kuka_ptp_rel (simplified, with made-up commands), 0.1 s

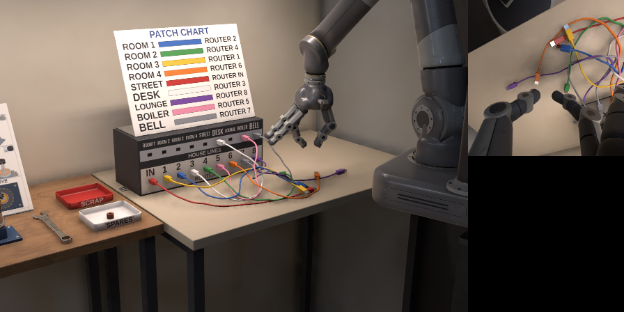R joints 27 11 16 125 -20 48 -67, 482 -106 127, 7 -5 -100, 68 74 1, 21, tips 0 -23 176, 30 125 157, 0 22 178, -30 123 159. Torso joints 773. Base. Camera -402 1374 604, 59 -75 -29, -78 -62 0

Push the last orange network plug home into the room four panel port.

PTP_REL {A1 0.08, A2 1.43, A3 -0.68, A4 1.01, A5 -0.15, A6 -2.70, A7 1.50}
GRIP(21.5)
